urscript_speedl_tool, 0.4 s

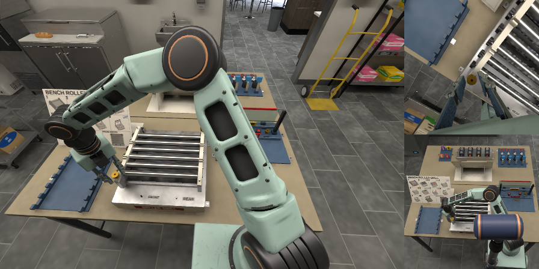R -329 561 276, -1 100 0, 67 0 74, 38. Base. Head 3 50. Camera 715, 0 76 65, 100 0 0

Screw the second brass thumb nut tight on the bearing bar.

speedl(in_tool([0.000, 0.000, 0.000, 0.00, 0.00, 0.00]), a=5)
rq_move(226)
set_base([0.000, 0.000, 0.000])
set_head([0.00, 0.00])
